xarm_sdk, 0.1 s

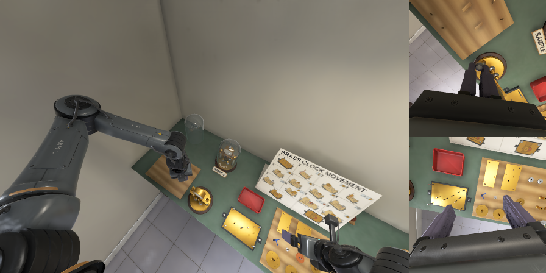R 404 -248 261, 24 9 -97, 35 -94 0, 94. L 368 264 182, 1 0 -100, 69 -72 1, 13. Base. Camera 221 40 878, 49 32 -81, 55 -84 0
right.set_servo_cartesian([404.2, -247.9, 260.5, -179.9, -15.1, 20.2])
right.set_gripper_position(850)
left.set_servo_cartesian([368.2, 263.7, 182.0, 179.6, -0.2, 43.7])
left.set_gripper_position(116)
base.move(0.0, 0.0, 0.0)

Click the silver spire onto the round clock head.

right.set_servo_cartesian([404.4, -248.0, 261.0, -179.9, -15.1, 20.2])
left.set_servo_cartesian([359.0, 212.5, 208.9, 179.7, 0.0, 37.9])
left.set_gripper_position(0)
